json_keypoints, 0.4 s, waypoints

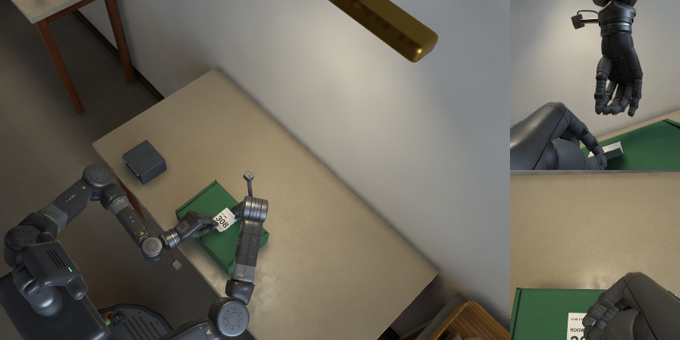R 610 -14 158, -37 58 -73, 79 -22 -57, 0, tips 15 41 124, 22 51 125, 4 50 125, -12 51 121, -28 85 109. L 534 5 103, 74 -25 -62, -66 -16 -73, 0, tips 15 -42 124, 16 -53 125, 7 -45 63, -10 -43 56, -22 -42 51. Base. Camera 169 -504 1568, 36 35 -86, 75 -65 6
{"right": {"points": [654.3, -83.1, 245.1, 602.2, -11.3, 163.7, 617.9, -15.7, 152.2], "thumb": [14.7, 41.4, 123.7], "index": [21.7, 51.1, 125.3], "middle": [4.5, 49.8, 124.7], "ring": [-12.2, 50.7, 121.4], "little": [-27.7, 84.9, 109.1]}, "left": {"points": [445.2, 35.4, 177.7, 527.7, 3.5, 96.0, 540.9, 6.6, 110.6], "thumb": [15.5, -41.8, 124.1], "index": [16.5, -52.9, 124.9], "middle": [6.7, -45.3, 63.0], "ring": [-10.1, -43.2, 56.2], "little": [-22.3, -42.1, 51.0]}, "base": [0.0, 0.0, 0.000]}

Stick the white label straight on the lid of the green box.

{"right": {"points": [641.9, -33.3, 208.6, 571.8, 28.2, 132.4, 587.9, 28.5, 120.4], "thumb": [15.5, 44.1, 123.1], "index": [21.2, 48.4, 124.4], "middle": [4.5, 49.5, 124.6], "ring": [-12.3, 50.5, 121.1], "little": [-27.7, 85.5, 109.1]}, "left": {"points": [445.0, 35.7, 177.8, 527.5, 3.8, 96.1, 540.8, 6.9, 110.7], "thumb": [15.7, -45.9, 123.0], "index": [16.8, -48.6, 123.8], "middle": [6.6, -44.3, 64.3], "ring": [-10.0, -42.2, 57.2], "little": [-21.3, -41.0, 52.0]}, "base": [0.2, 0.3, 0.000]}
